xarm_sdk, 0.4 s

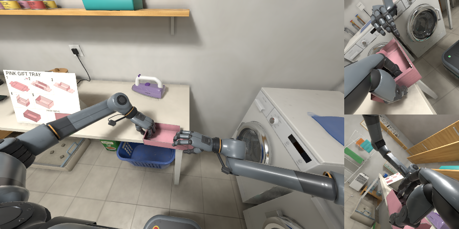R 414 2 60, 10 74 -67, 8 66 74, 58, tips 17 10 124, 27 84 125, 6 84 124, -16 84 121. L 490 186 20, 1 0 -100, 7 100 0, 1, tips 17 -40 122, 24 -57 124, 6 -58 123, -14 -58 121. Base. Camera 129 9 536, 71 8 -69, 11 -99 0
right.set_servo_cartesian([413.8, 1.9, 60.0, 132.0, 0.4, 172.6])
right.set_gripper_position(510)
right.move_thumb(17.1, 9.6, 123.5)
right.move_index(26.9, 83.8, 124.7)
right.move_middle(5.6, 83.5, 124.4)
right.move_ring(-15.9, 83.7, 121.2)
left.set_servo_cartesian([490.3, 186.5, 20.4, -179.8, 0.4, 175.9])
left.set_gripper_position(9)
left.move_thumb(17.0, -39.8, 122.0)
left.move_index(24.4, -57.0, 123.9)
left.move_middle(5.6, -57.6, 123.2)
left.move_ring(-13.5, -57.6, 120.6)
base.move(0.0, 0.0, 0.0)

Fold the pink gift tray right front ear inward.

right.set_servo_cartesian([460.9, 22.5, 58.0, 131.9, 0.2, 180.5])
right.set_gripper_position(512)
right.move_thumb(16.8, 10.0, 123.5)
right.move_index(26.9, 84.0, 124.7)
right.move_middle(5.6, 83.6, 124.4)
right.move_ring(-15.5, 83.9, 121.3)
left.set_servo_cartesian([490.1, 187.5, 11.5, -180.0, 0.0, 175.8])
left.set_gripper_position(0)
left.move_thumb(19.1, -55.8, 116.0)
left.move_index(23.4, -46.1, 120.0)
left.move_middle(5.6, -54.6, 122.2)
left.move_ring(-13.5, -56.4, 120.3)
